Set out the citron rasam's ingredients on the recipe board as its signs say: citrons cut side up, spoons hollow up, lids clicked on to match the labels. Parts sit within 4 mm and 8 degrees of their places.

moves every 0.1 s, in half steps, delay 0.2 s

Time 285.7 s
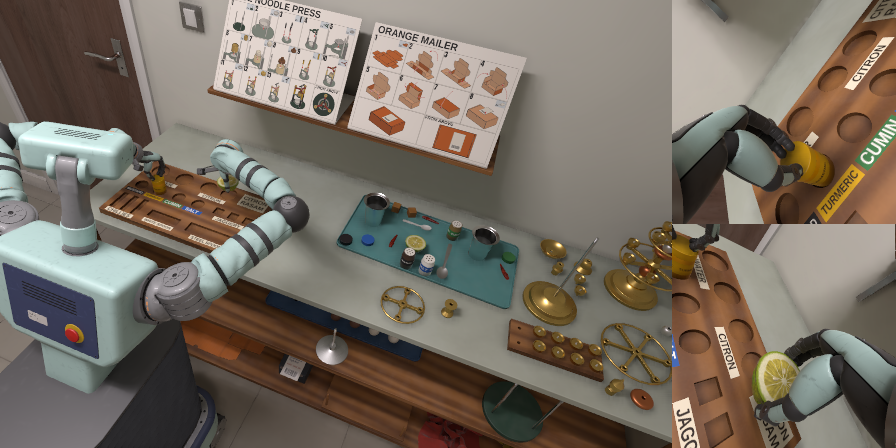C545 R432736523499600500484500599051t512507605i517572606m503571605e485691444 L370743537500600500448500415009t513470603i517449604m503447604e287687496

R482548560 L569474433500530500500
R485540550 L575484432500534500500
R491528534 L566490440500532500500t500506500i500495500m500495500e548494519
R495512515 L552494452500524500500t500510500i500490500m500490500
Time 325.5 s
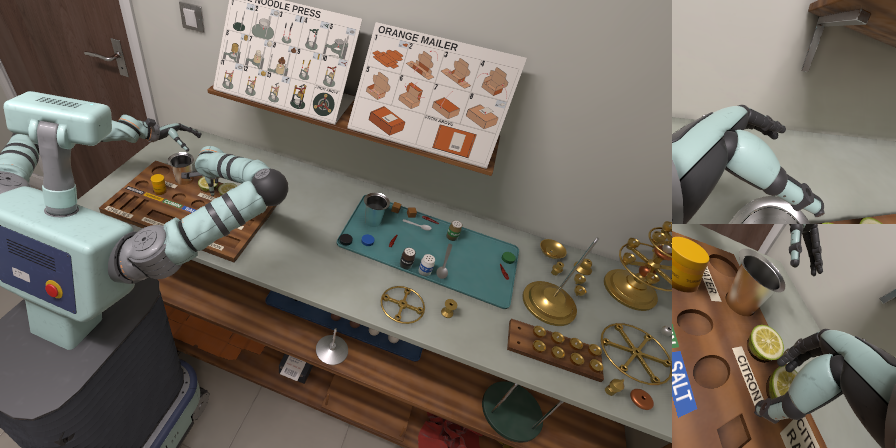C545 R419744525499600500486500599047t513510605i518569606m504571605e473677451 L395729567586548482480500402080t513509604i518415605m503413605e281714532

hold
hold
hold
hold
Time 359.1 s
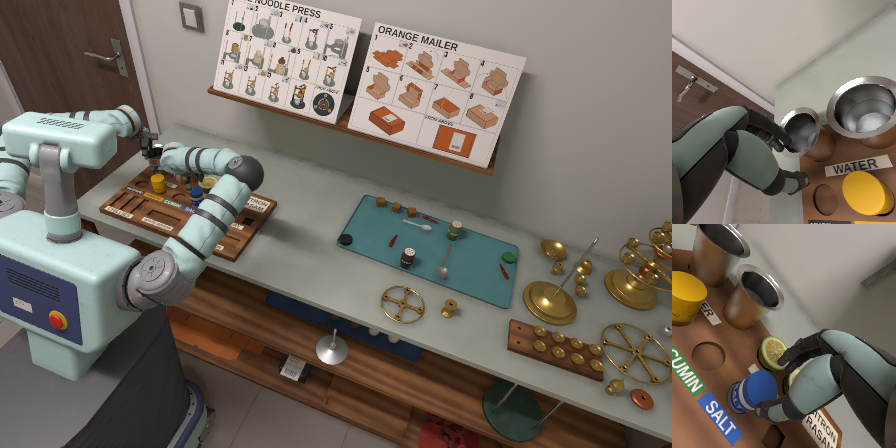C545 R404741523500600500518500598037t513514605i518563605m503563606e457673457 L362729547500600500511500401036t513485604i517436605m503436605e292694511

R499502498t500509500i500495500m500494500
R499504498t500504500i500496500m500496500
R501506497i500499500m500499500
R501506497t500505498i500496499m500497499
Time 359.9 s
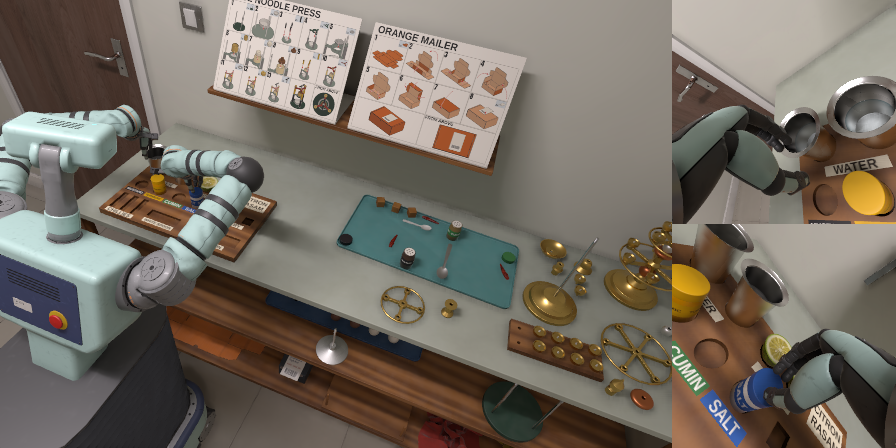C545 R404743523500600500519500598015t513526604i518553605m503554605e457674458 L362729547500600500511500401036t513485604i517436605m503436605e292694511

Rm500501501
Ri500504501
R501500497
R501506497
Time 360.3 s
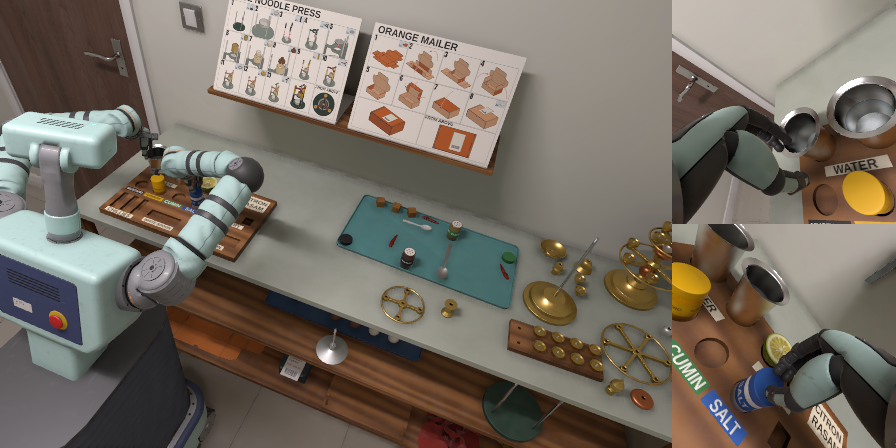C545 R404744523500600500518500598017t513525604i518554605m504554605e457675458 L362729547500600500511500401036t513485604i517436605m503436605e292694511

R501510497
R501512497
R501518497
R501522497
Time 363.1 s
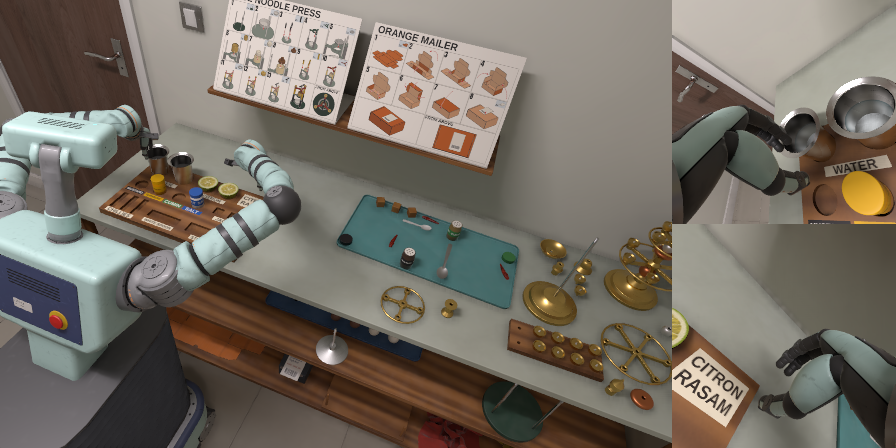C545 R462737526500600500540501591037t513515605i518564605m503564605e481678436 L363729547500600500511500401036t513485604i517436605m503436605e291694510

hold
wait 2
R497498499
R497500499
hold
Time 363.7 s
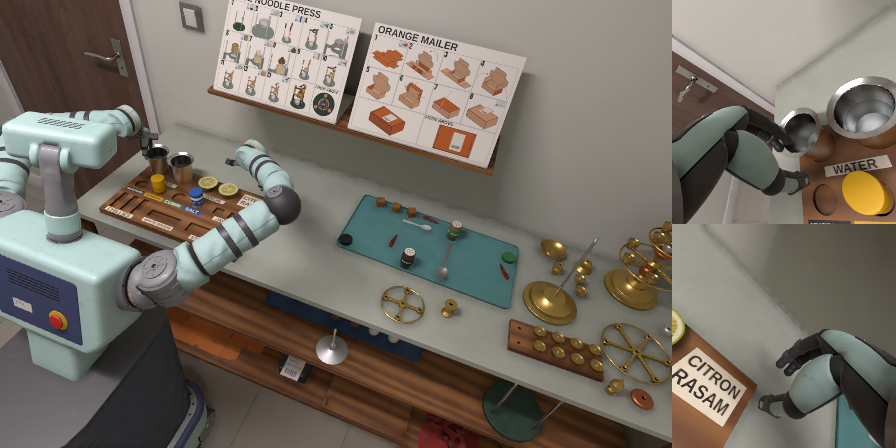C545 R462736526500600500540500591037t513515605i518564605m503564605e481677436 L363729547500600500511500401036t513485604i517436605m503436605e292694510

hold
R499496498
hold
B500499500
B501495500
B502489500
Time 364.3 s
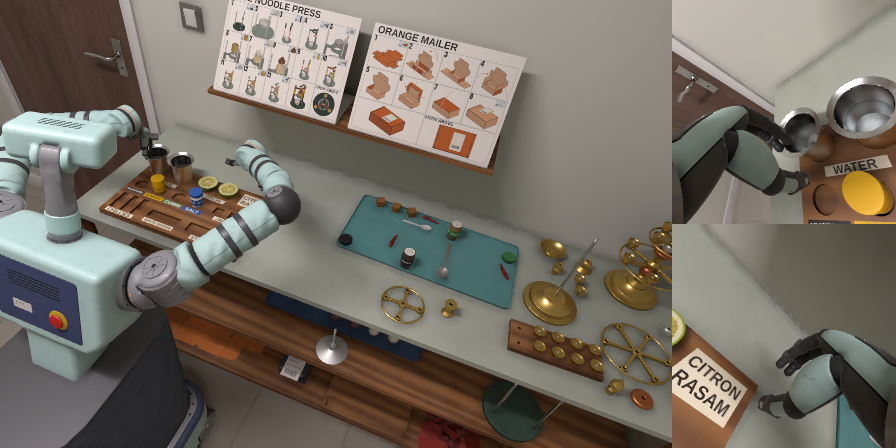C545 R462737526500600500540500591037t513515605i518564605m503564605e481678436 L363729547500600500511500401036t513485604i517436605m503436605e292694510

B502483500
B503478500
B504472500
B505467500
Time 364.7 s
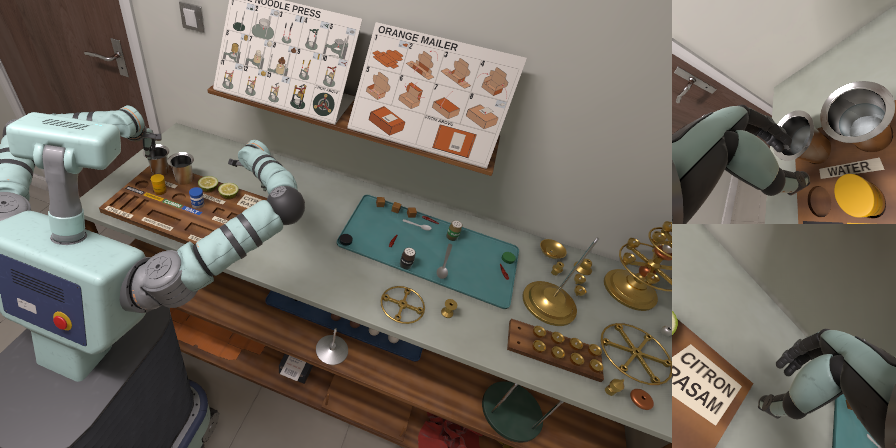C545 R468737525500600500540500591037t513515605i518564605m503564605e488678435 L369729546500600500511500401036t513485604i517436605m503436605e299694509

B506462500
B507457500
B507453500
B507449500
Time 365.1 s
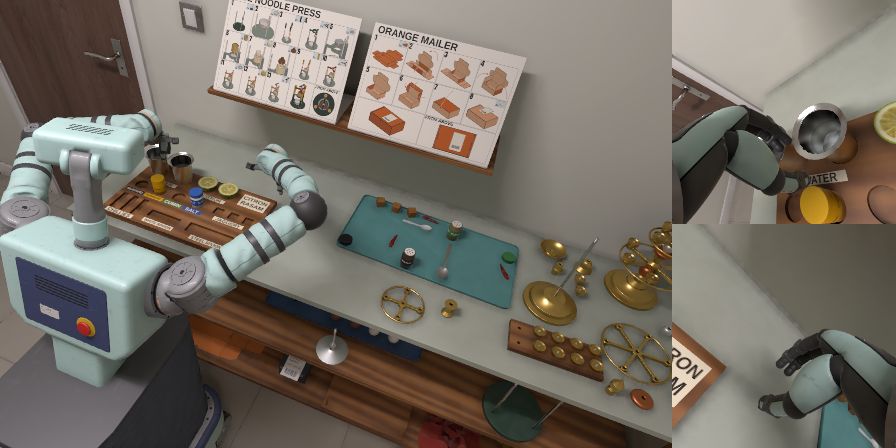C545 R484736521500600500540500591037t513515605i518564605m503564605e504678431 L385729542500600500511500401036t513485604i517436605m503436605e315694506

B508444500
B509441500
B509438500
B509435500
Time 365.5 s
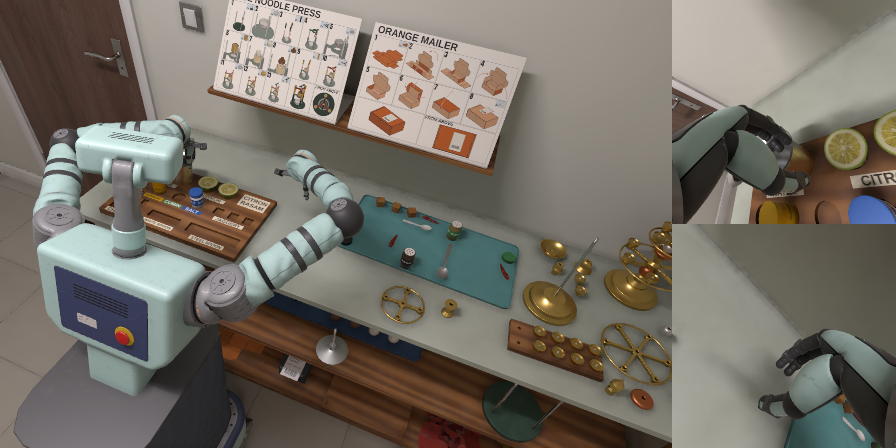C545 R508736516500600500540500591037t513515605i518564605m503564605e528678426 L409729537500600500511500401036t513485604i517436605m503436605e339694500

B510433500
B510431500
B510430500
B511429501
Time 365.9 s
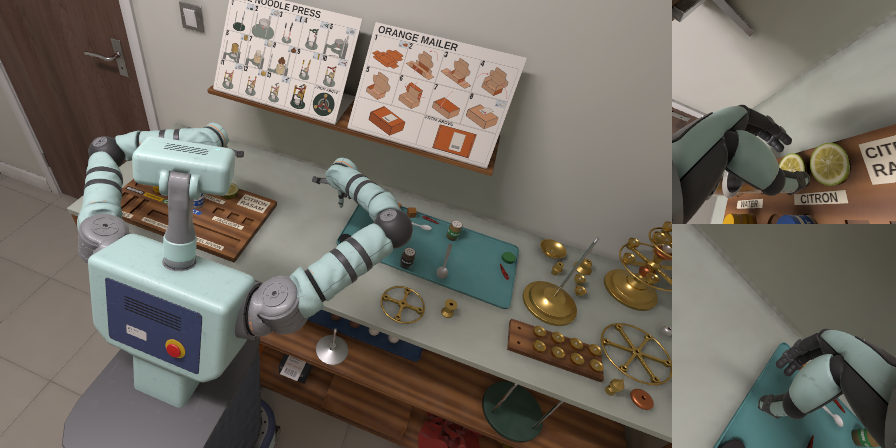C545 R534736510500600500540500591037t513515605i518564605m503564605e558678420 L435729532500600500511500401036t513485604i517436605m503436605e368694494

B511428500
B511428500
B511429500
B510430500
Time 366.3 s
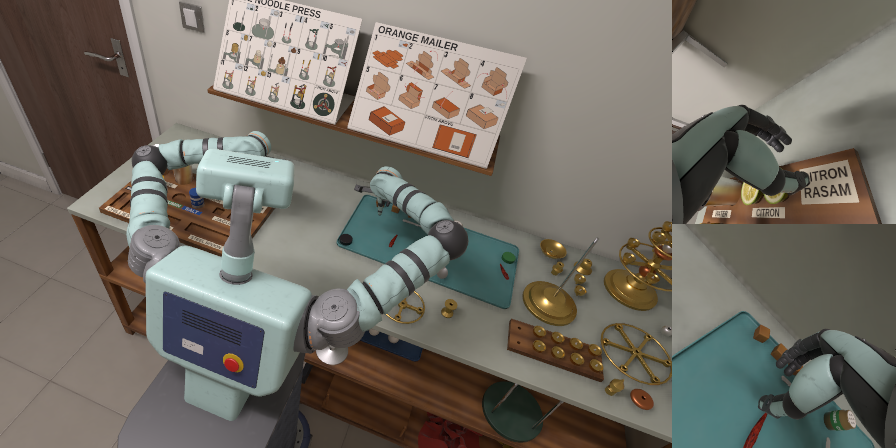C545 R569737503500600500540500592037t513515605i518564605m503564605e589678413 L470729524500600500511500401036t513485604i517436605m503436605e399694487

B510431500
B510432500
B510434500
B509437500
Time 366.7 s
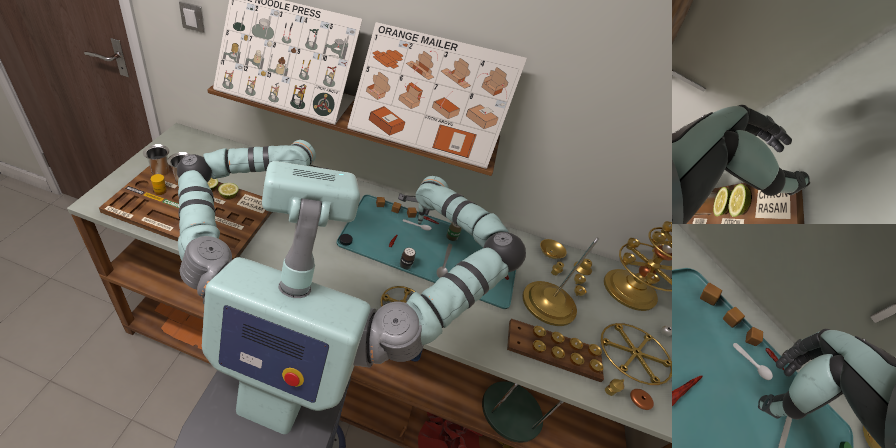C545 R596736497500600500540500592037t513515605i518564605m503564605e619678407 L497729518500600500511500401036t513485604i517436605m503436605e429694480

B509441500
B508444500
B508447501
B507452501
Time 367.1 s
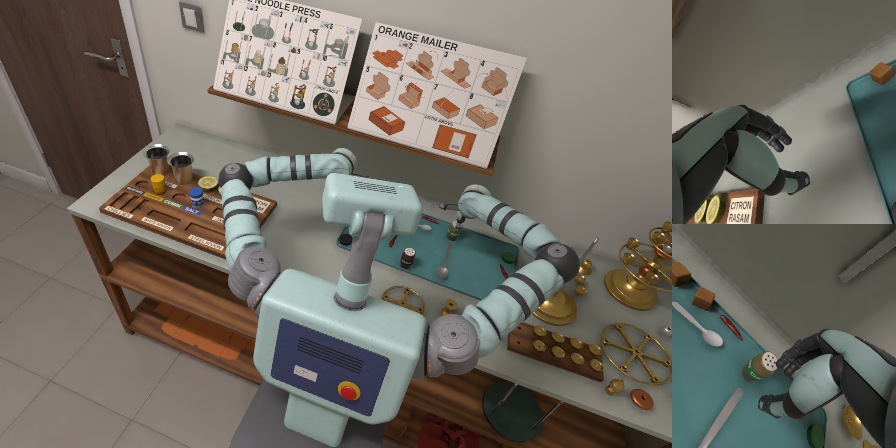C545 R623737491500600500540500592037t513515605i518564605m503564605e646678401 L524729512500600500511500401036t513485604i517436605m503436605e456694475

B506456500
B506461500
B505466500
B504471500
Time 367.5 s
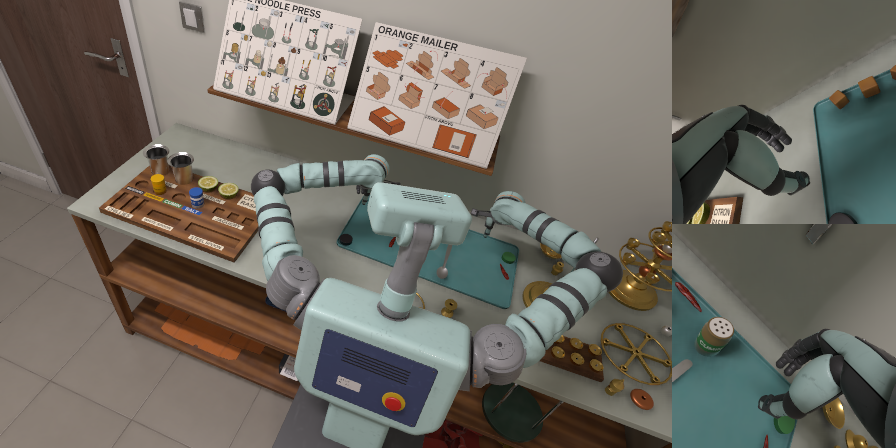C545 R644737487500600500540500592037t513515605i518564605m503564605e665678397 L545729508500600500511500401036t513485604i517436605m503436605e475694470

B504476500
B503482500
B502488500
B501493500
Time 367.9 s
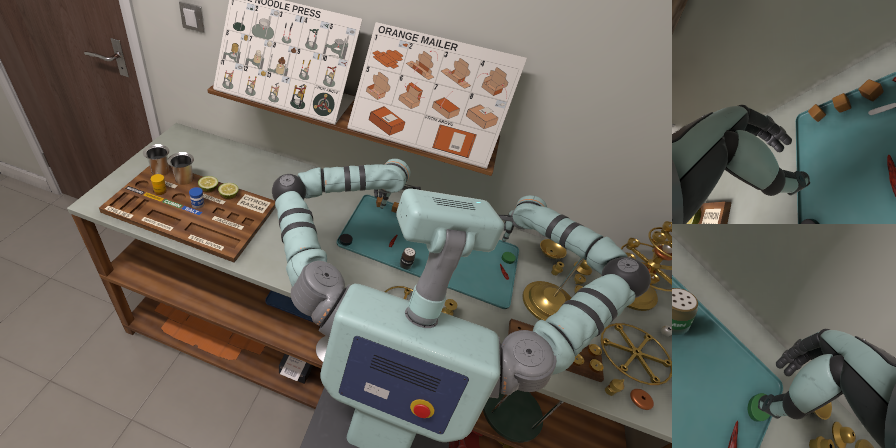C545 R656737484500600500540500592037t513515605i518564605m503564605e676678395 L557729505500600500511500401036t513485604i517436605m503436605e486694468

hold
hold
hold
hold
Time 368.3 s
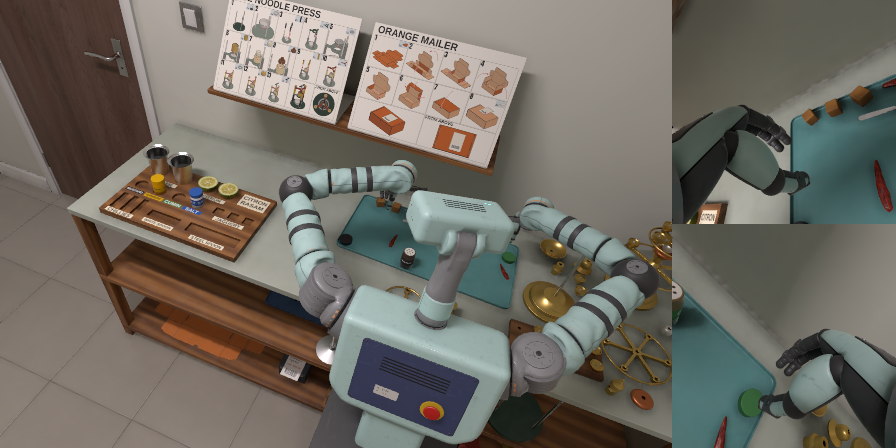C545 R658737484500600500540500592037t513515605i518564605m503564605e678678394 L559729505500600500511500401036t513485604i517436605m503436605e488694468

hold
L519512504
L538528514
L559544524
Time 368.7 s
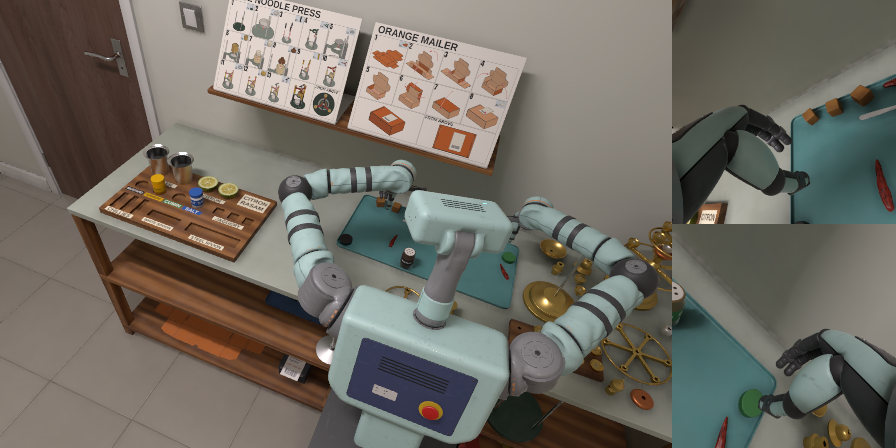C545 R658737484500600500540500592037t513515605i518564605m503564605e678678394 L559729505500600500511500401036t513485604i517436605m503436605e489695468

L572554529
L578556535
L576552543
L570544555
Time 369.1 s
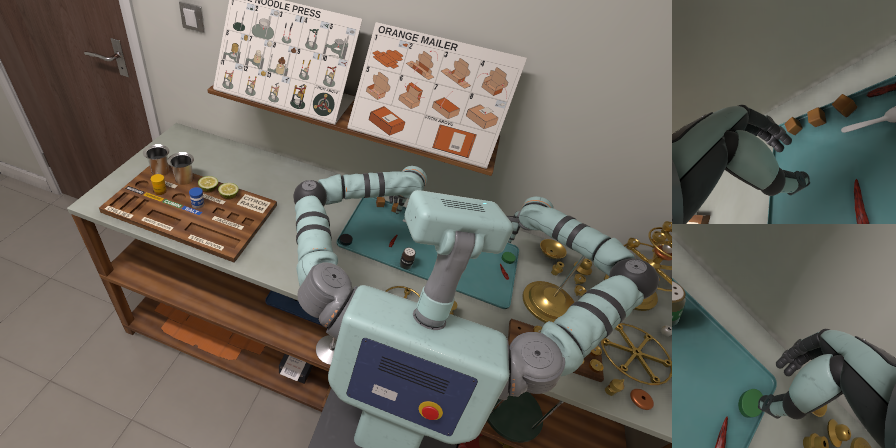C545 R658737484500600500540500592037t513515605i518564605m503564605e678678394 L575742512499600499511499401036t513485604i517436605m503436605e505703471

L562532565
L546516563
L528504551
L511498528
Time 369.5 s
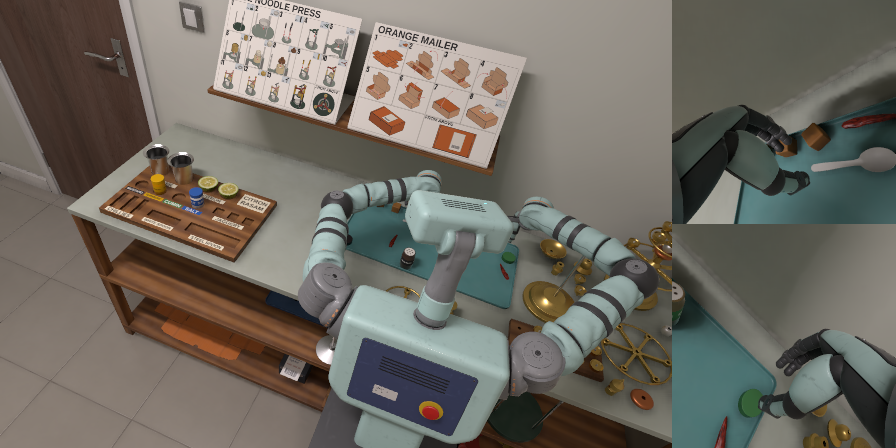C545 R658737484500600500540500592037t513515605i518564605m503564605e678678394 L588749524499600499511499401036t513485604i517436605m503436605e523709470

L501496509
hold
hold
hold
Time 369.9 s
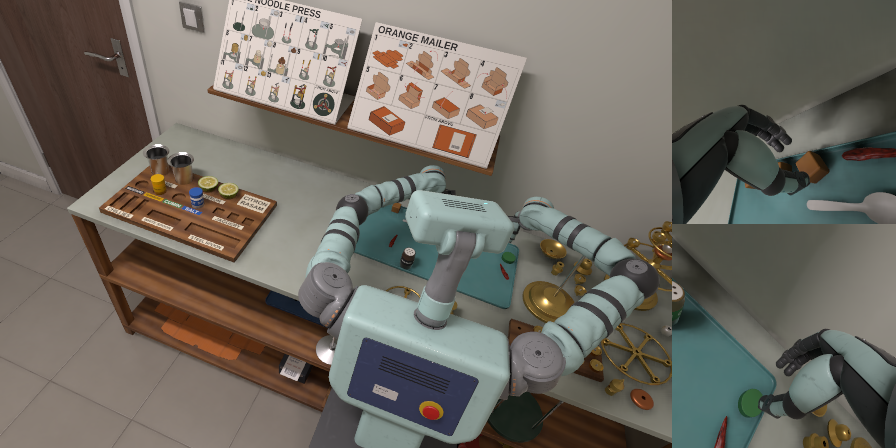C545 R658737484500600500540500592037t513515605i518564605m503564605e678678394 L591750530499600500511500401036t513485604i517436605m503436605e527709469

hold
hold
L496496498
hold
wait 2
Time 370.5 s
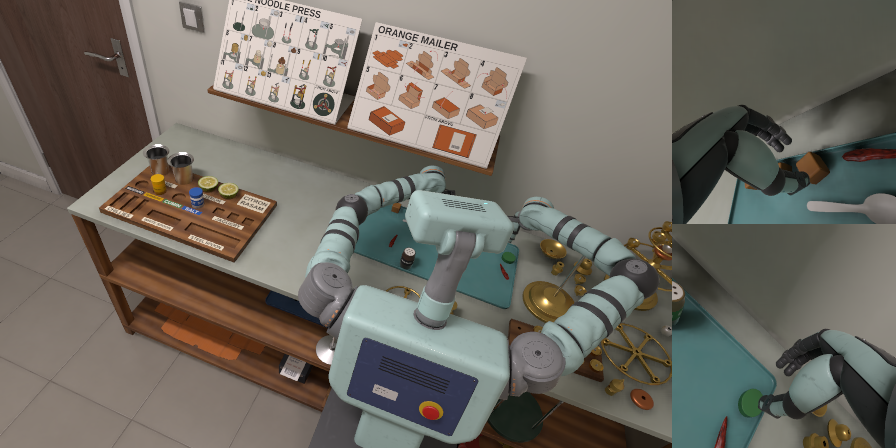C545 R658737484500600500540500592037t513515605i518564605m503564605e678678394 L590750530500600500511500401036t513485604i517436605m503436605e527709469

L499512498
L499526498499502498500
L498534497
L496534498t500497500i500503500m500502500
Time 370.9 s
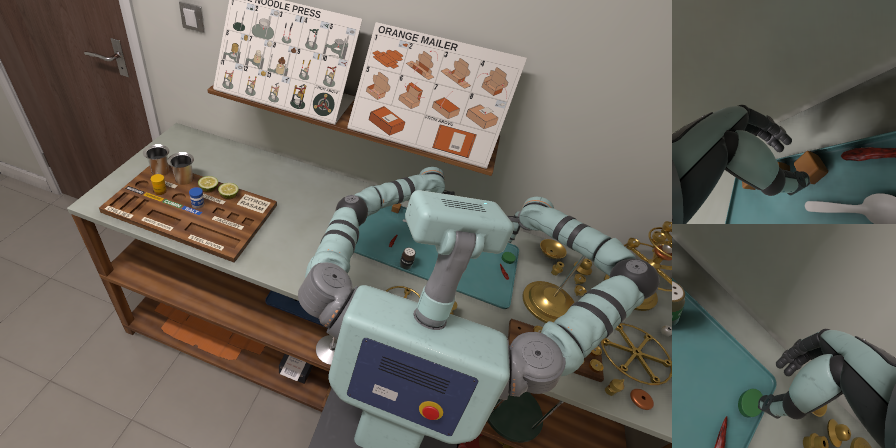C545 R658737484500600500540500592037t513515605i518564605m503564605e678678394 L591754530500600500510500401036t513485604i517436605m503436605e527710469

L496526498t500495500i500505500m500505500
L498518497t500495500
L498508497t500495500i500505500m500505500
L498500497t500496500i500505500m500505500
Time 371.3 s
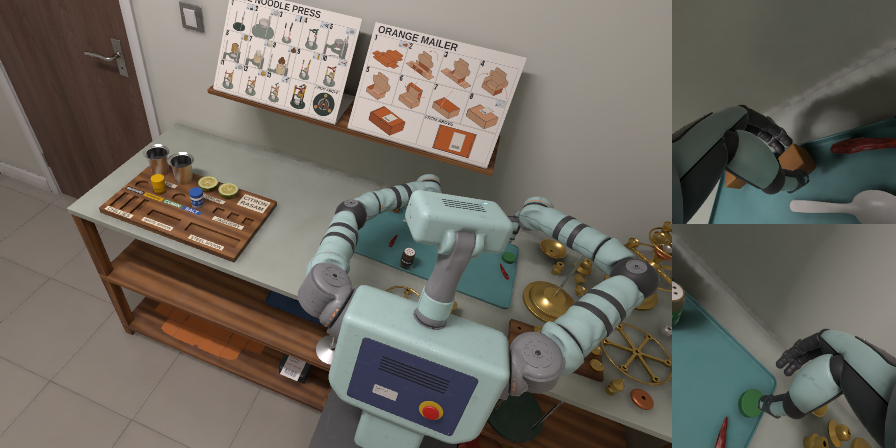C545 R658737484500600500540500592037t513515605i518564605m503564605e678678394 L591760530500600499510499401029t513482604i517440605m503440605e527714468

Lt500499500i500505500
Lt500498500i500502500m501500500
Lt500492498i500504498m500501499
Lt501486497i500506498m500502499
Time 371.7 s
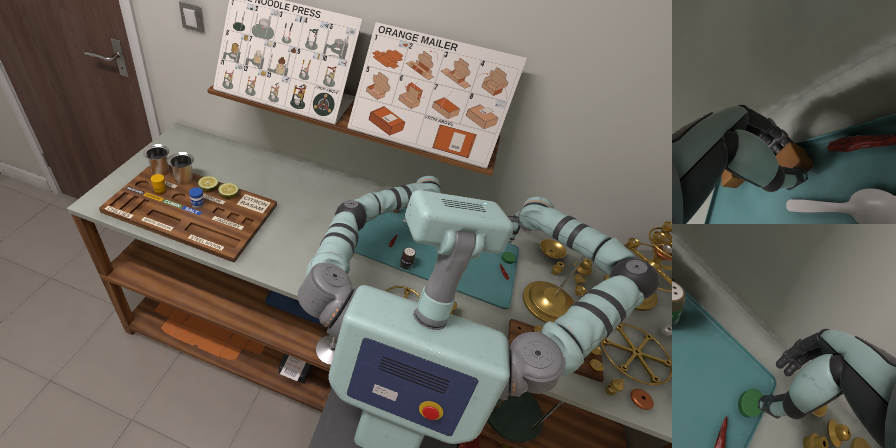C545 R658737484500600500540500592037t513515605i518564605m503564605e678678394 L590760530500600500510500401025t513481605i517443606m504443605e527714468

Lt501485496i500508498m500503499
Li500509498m500505499
L498492497
L498474497
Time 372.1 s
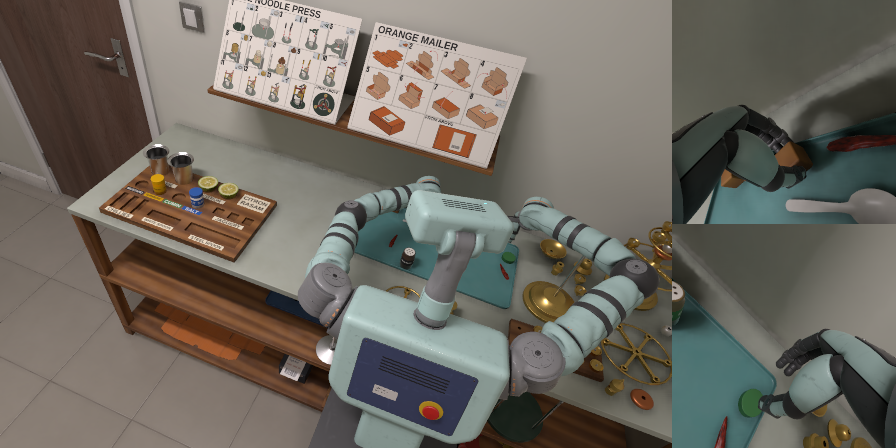C545 R658737484500600500540500592037t513515605i518564605m503564605e678678394 L591760530500600500510499401023t513478604i518443605m504442605e527714468

L495456492500502500500
L481462460500508500500
L460476428502514499500e416496514
L436486425500520500500e395496511
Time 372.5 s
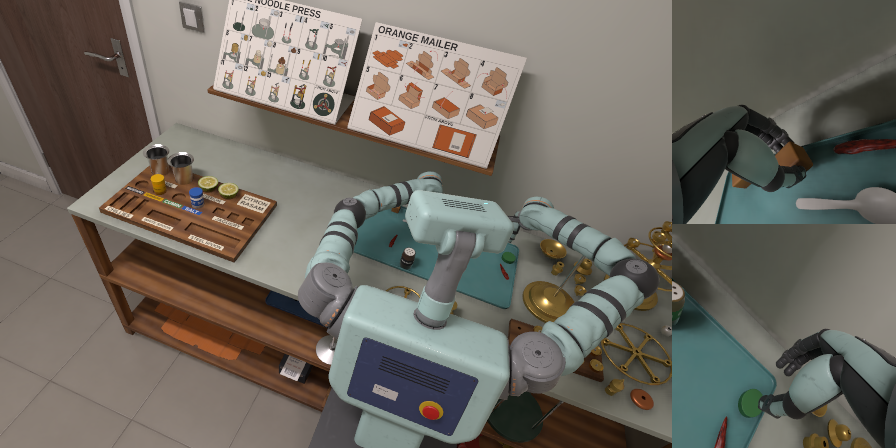C545 R658737484500600500540500592037t513515605i518564605m503564605e678678394 L589754527500600500507500400023t513478604i518443605m503443605e522712470

L416488438498522501500
L404488453498524501500
L401486462498524501500
L398486469498524501500
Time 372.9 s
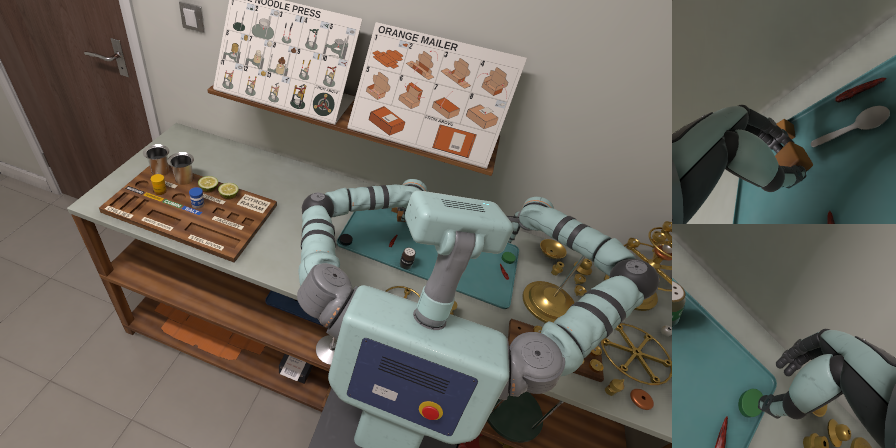C545 R658737484500600500540500592037t513515605i518564605m503564605e678678394 L573752513500600501491501400023t513478604i518443605m503443605e497711470

L398486472498524501500
L399486473498522501500
L403486473498520501500
L420488476498516501500
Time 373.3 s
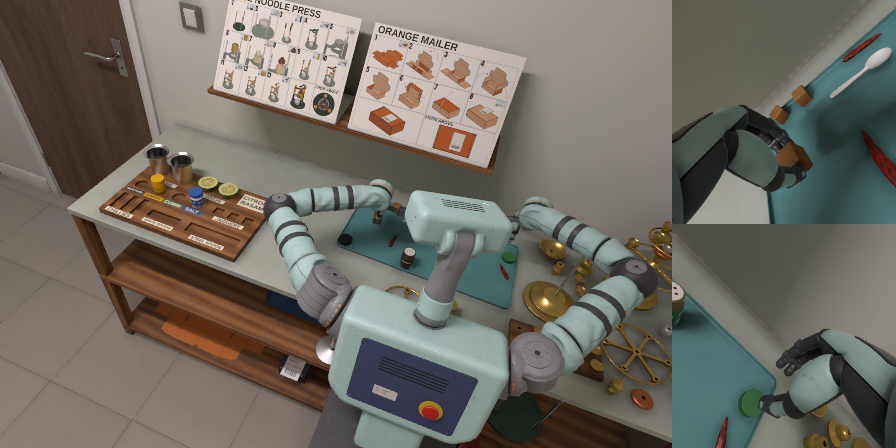C545 R658737484500600500540500592037t513515605i518564605m503564605e678678394 L548749506500600501472501404022t513478604i518443605m503443605e472707462

L441490484500512500500
L467494490
L489496495498502501500
L499496498
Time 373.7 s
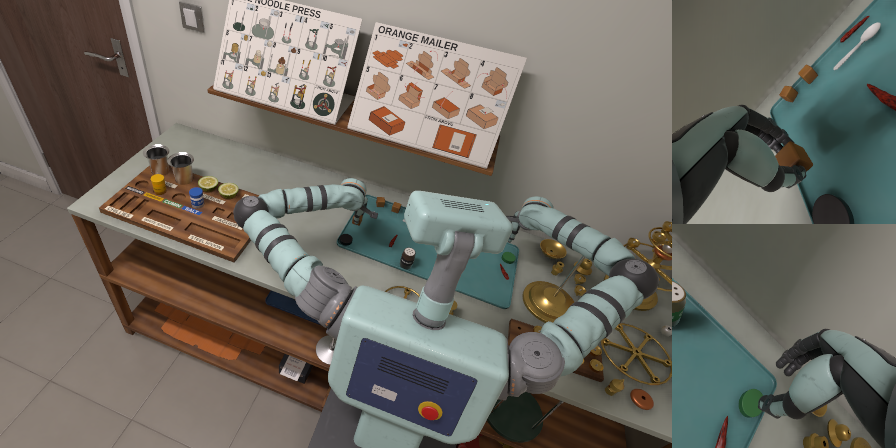C545 R658736484500600500540500592037t513515605i518564605m503564605e678678394 L538748503501600501465501406022t513478604i518443605m503443605e459702453

hold
hold
B499505500
B496513500
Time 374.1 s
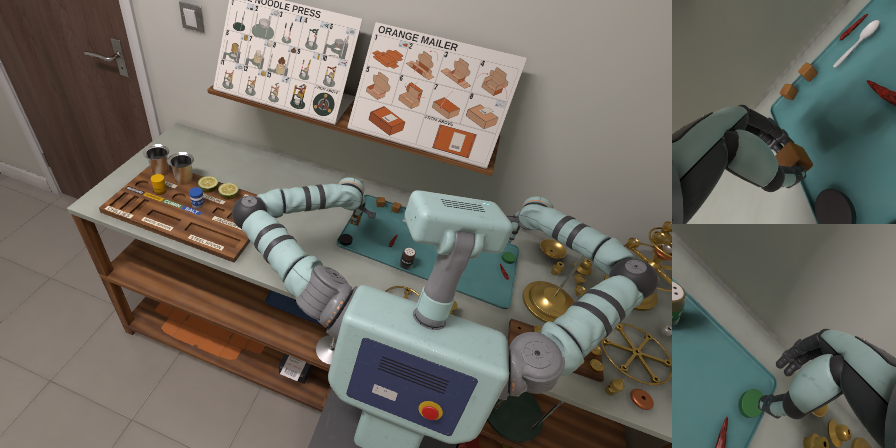C545 R658737484500600500540500592037t513515605i518564605m503564605e678678394 L537748503500600500465500406022t513478604i518443605m503443605e459702453

B493522499
B490531499
B487539500
B485546500
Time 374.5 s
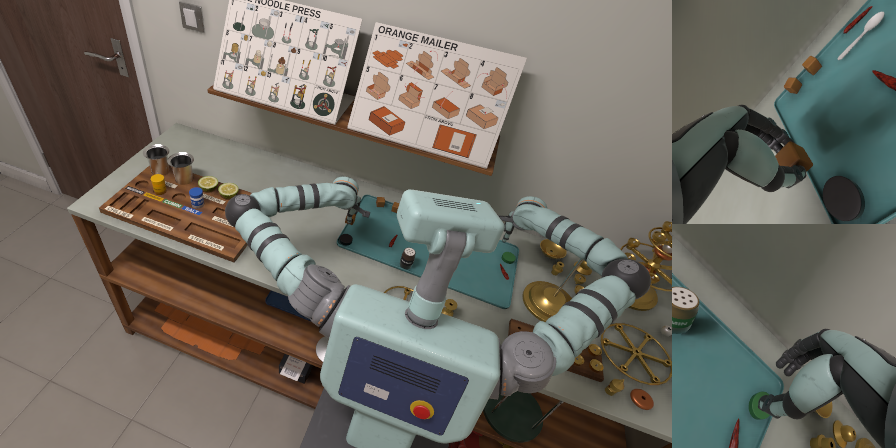C545 R647737484500600500540500592037t513515605i518564605m503564605e668678395 L526748504500600500465500406022t513478604i518443605m503443605e450702454

B484552499
Lt502488497m500505498 B482557499
B481561499
B480564499
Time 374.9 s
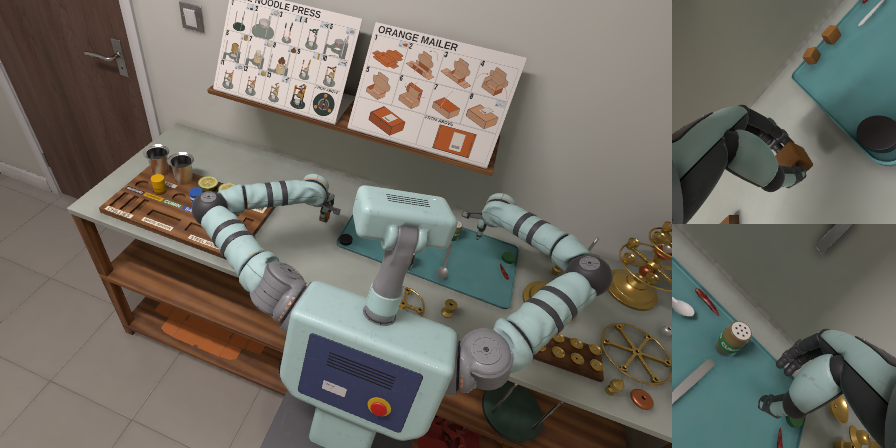C545 R622737485500600500540501591037t513515605i518564605m503564605e645678396 L502748505500600500464500407023t513478604i518443605m503443605e427702455

B480564499
B480564499
B480563499
B481559499
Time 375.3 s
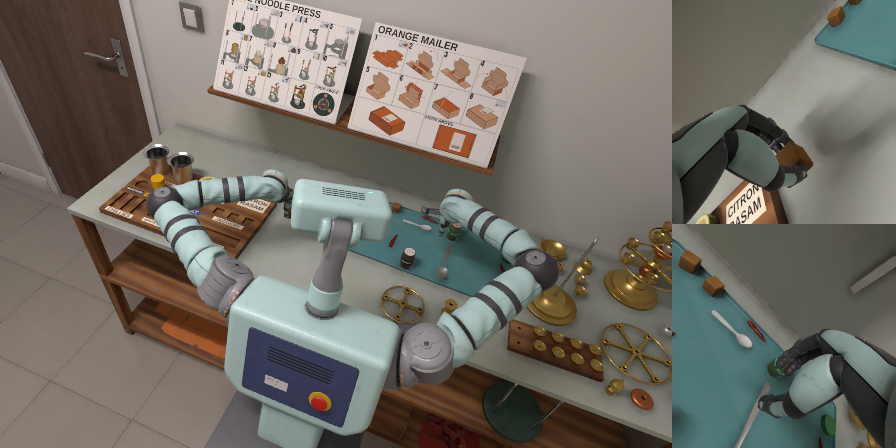C545 R592737487500600500541500591037t513515605i518564605m503564605e615678397 L472748507500600500464500407022t514479604i518443605m503443605e397702457

B483554500
B484549500
L505496497500500500500 B486543499
B489536499
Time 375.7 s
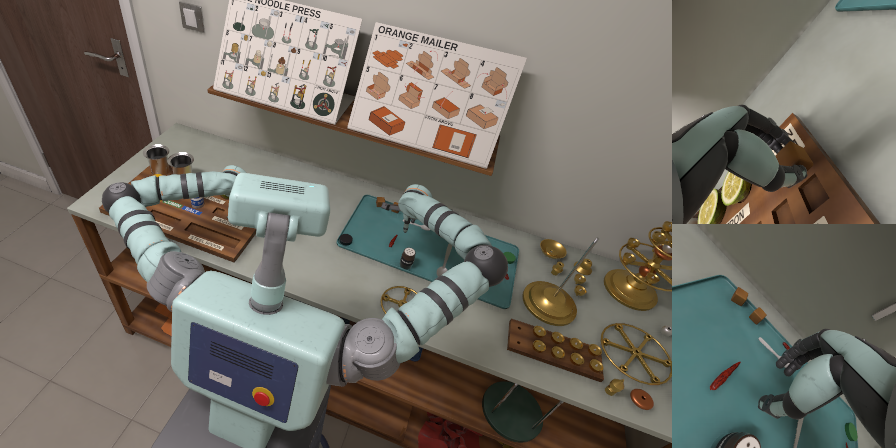C545 R570736488500600500541500591037t513515605i518564605m503564605e590678398 L450748508500600500464500407022t514479604i518443605m503443605e372702459

B492528500
B494518500
B497509500
hold
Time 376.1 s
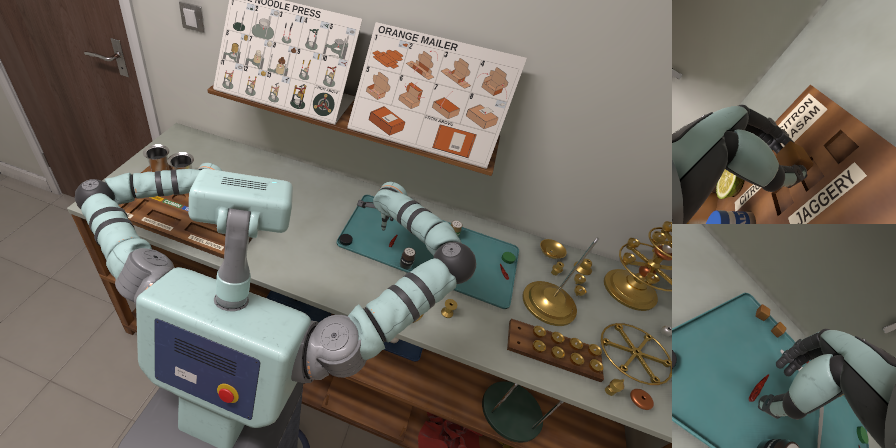C545 R557736489500600500541500591037t513515605i518564605m503564605e577678399 L437748509501600500464500407022t514479604i518443605m503443605e359702460

hold
hold
hold
L496500498
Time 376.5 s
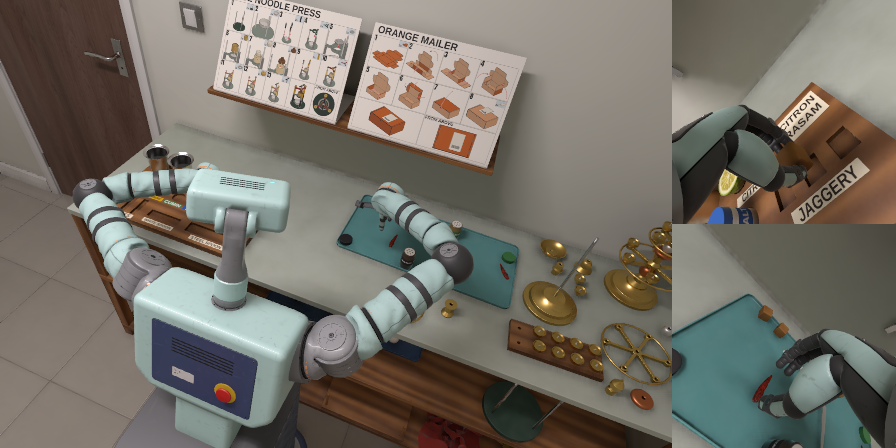C545 R557737489500600500541500591037t513515605i518564605m503564605e576678399 L437748509500600500464500407022t514479604i518443605m503443605e358702460

L497518502500502500500
L494534506500504500500
L495536503
L497528499t500487497
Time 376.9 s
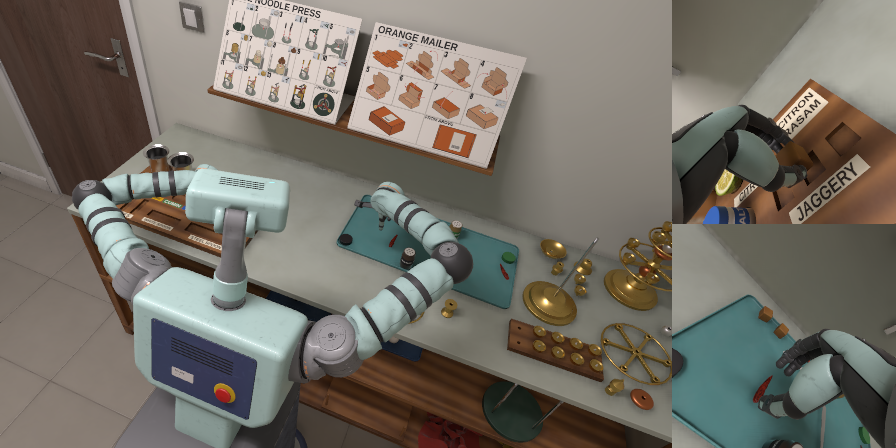C545 R557737489500600500541500591037t513515605i518564605m503564605e576678399 L436752510500600500462500407022t514479604i518443605m503443605e358704460

L499522498
L501516497
L501508497
R501498497
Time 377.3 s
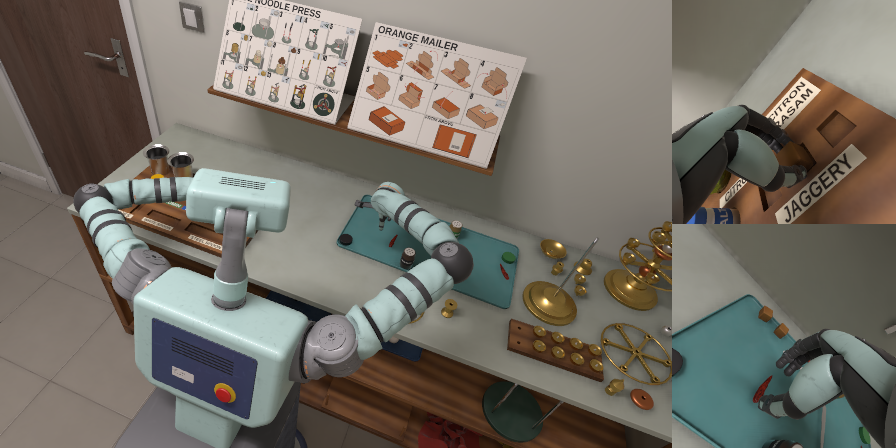C545 R557737489500600500541500591037t513515605i518564605m503564605e576678399 L436758510500600500462500407022t513479604i518444605m503443605e358707460

hold
hold
R522504490 Lt500490498i499507498m500504499
R547510481 L501498497500498500500t500497500i500502500m500501500
R556514475 Lt500501500i500499500m500499500
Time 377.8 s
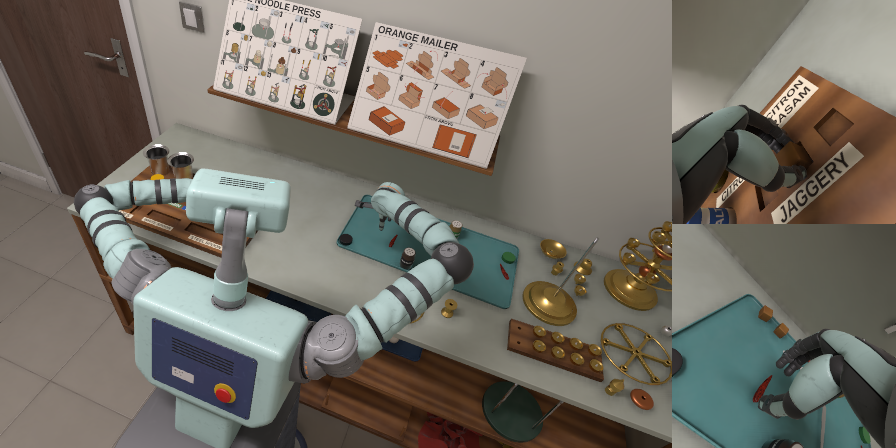C545 R557737488500600500541500591037t513515605i518564605m503564605e577678398 L436758510500600500462500407023t513479604i518444605m503443605e358707460

R551514479 L501498497500500500500t500501500i500498500m500498500
R529506486 L499498498500502500500t500502500i500498500m500498500
R508498495 L499494498t500502500i500498500m500498500
L499476498t500505500i500494500m500495500
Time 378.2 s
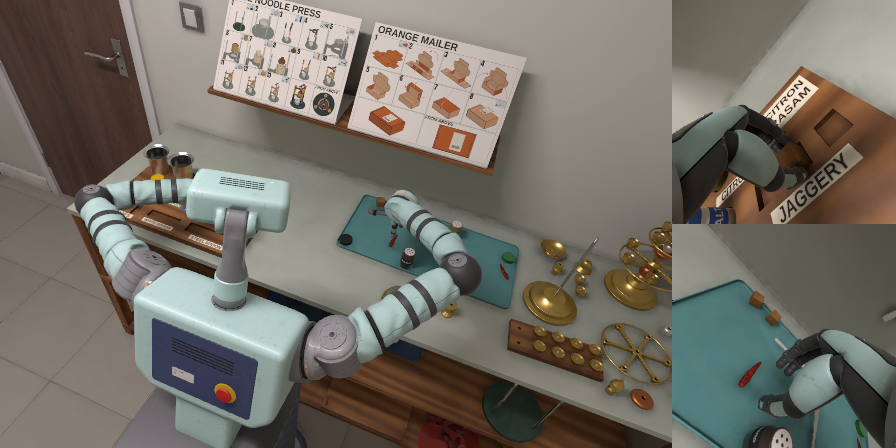C545 R569740484500600500541500591037t513515605i518564605m503564605e581681392 L436758510500600500463500407026t513481605i518442605m503441605e358707460

L504458499500498500500m500495500
L529456512500488500500
R501498497 L555464526500478500500
L567476533500470500500
